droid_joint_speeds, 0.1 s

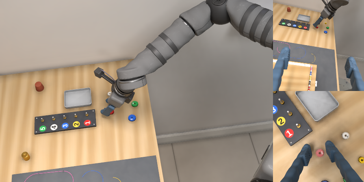R joints 87 14 -111 83 -133 67 49, 639 0 37, 40 9 -91, 24 -97 1, 32. L joints -14 44 45 137 -113 105 -56, 367 318 261, 50 -66 -56, -77 -63 5, 124. Camera 115 507 1193, 34 -44 -83, -83 -56 -4

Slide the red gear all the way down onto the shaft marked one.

[0.02, -0.01, 0.02, -0.22, 0.58, -0.15, -1.12, 0.74, 0.00, 0.00, 0.00, 0.00, 0.00, 0.00, 0.00, 0.00]
